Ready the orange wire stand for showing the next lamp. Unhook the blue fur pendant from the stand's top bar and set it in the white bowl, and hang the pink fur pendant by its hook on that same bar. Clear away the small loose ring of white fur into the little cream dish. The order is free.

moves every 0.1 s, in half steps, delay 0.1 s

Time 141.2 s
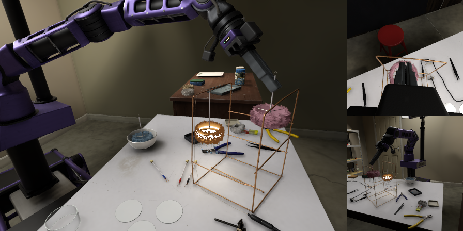C522 R551528341546573449426500433001e441484409

R510518490
hold
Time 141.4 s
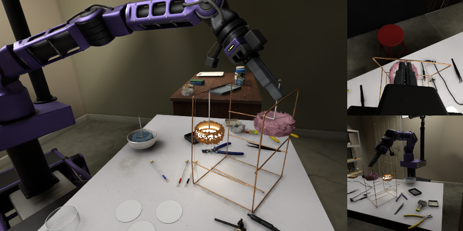C522 R553532340546573449426500433001e443487406

hold
hold
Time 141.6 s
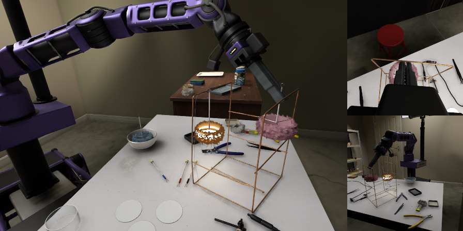C522 R553533339546573449426500433001e443488405

R501514498
R504526495
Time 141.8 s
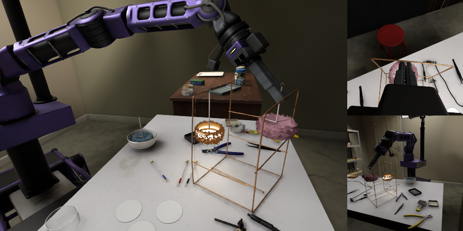C522 R553533339546573449426500433001e443487405

R506522492
R506508492
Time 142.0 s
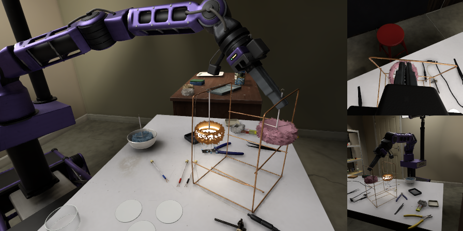C522 R554536338546573449426500433001e443489405

R505502494
R505504496
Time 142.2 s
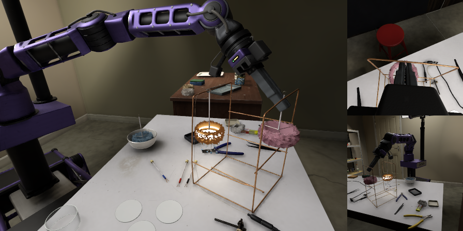C522 R555537338546573449426500433001e444490404

hold
R502502497
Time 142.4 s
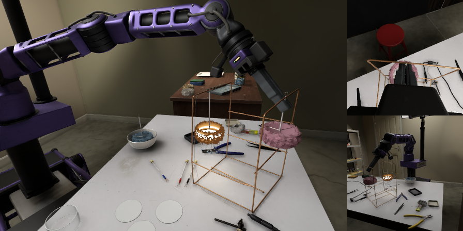C522 R555537337546573449426500433001e444491402

R502502497
R502504497
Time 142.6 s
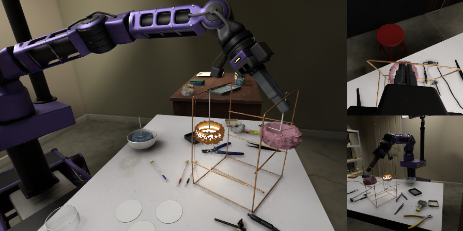C522 R555537337546573449426500433001e444491402

R501504498
hold
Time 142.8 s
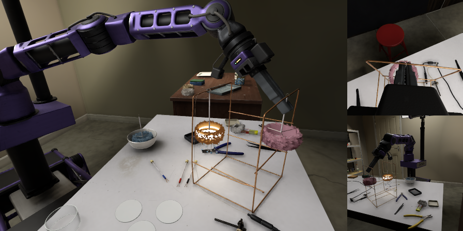C522 R556538337546573449426500433001e444492401

hold
R500500500
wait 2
R500500500500500500525
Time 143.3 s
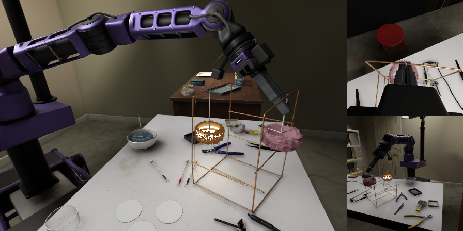C522 R556538337546573449426500433001e444492401

hold
hold
